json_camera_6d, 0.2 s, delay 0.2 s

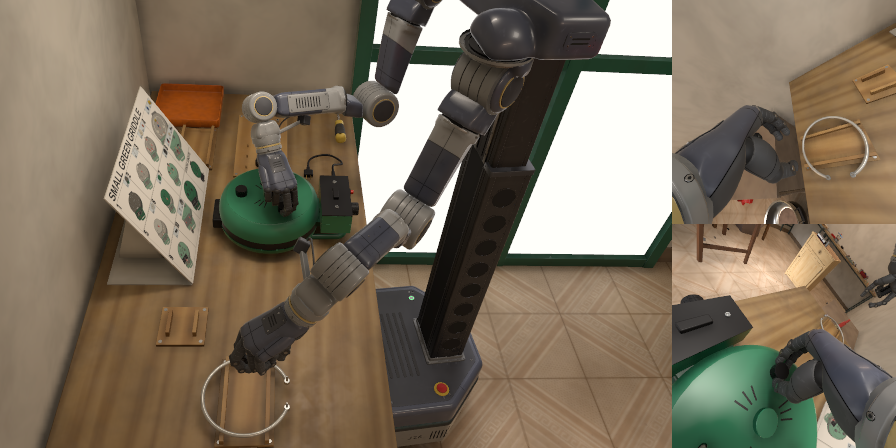R -125 -44 1434, -8 72 69, 45 65 -61, 19, tips 15 29 124, 24 63 125, 7 63 125, -10 43 56, -22 42 51. L -122 229 1027, -8 72 69, 94 -17 28, 42, tips 15 -18 124, 23 -75 126, 6 -75 125, -10 -40 66, -21 -39 60. Base. Camera 1092, 8 -72 -69
{"right": {"position": [-0.125, -0.044, 1.434], "rotation": [0.887, -0.264, 0.379, 0.454, 0.646, -0.614], "gripper": 0.019, "thumb": [0.015, 0.029, 0.124], "index": [0.024, 0.063, 0.125], "middle": [0.007, 0.063, 0.125], "ring": [-0.010, 0.043, 0.056], "little": [-0.022, 0.042, 0.051]}, "left": {"position": [-0.122, 0.229, 1.027], "rotation": [-0.322, -0.676, 0.663, 0.943, -0.171, 0.284], "gripper": 0.042, "thumb": [0.015, -0.018, 0.124], "index": [0.023, -0.075, 0.126], "middle": [0.006, -0.075, 0.125], "ring": [-0.010, -0.040, 0.066], "little": [-0.021, -0.039, 0.060]}, "base": [0.000, 0.000, 0.000]}

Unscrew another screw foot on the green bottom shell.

{"right": {"position": [-0.125, -0.046, 1.434], "rotation": [0.403, -0.611, 0.681, 0.912, 0.334, -0.240], "gripper": 0.005, "thumb": [0.016, 0.045, 0.119], "index": [0.022, 0.053, 0.122], "middle": [0.005, 0.055, 0.122], "ring": [-0.011, 0.042, 0.056], "little": [-0.022, 0.042, 0.051]}, "left": {"position": [-0.122, 0.229, 1.027], "rotation": [-0.322, -0.676, 0.663, 0.943, -0.171, 0.284], "gripper": 0.042, "thumb": [0.015, -0.018, 0.124], "index": [0.023, -0.076, 0.126], "middle": [0.006, -0.075, 0.125], "ring": [-0.010, -0.040, 0.066], "little": [-0.021, -0.039, 0.059]}, "base": [0.000, 0.000, 0.000]}
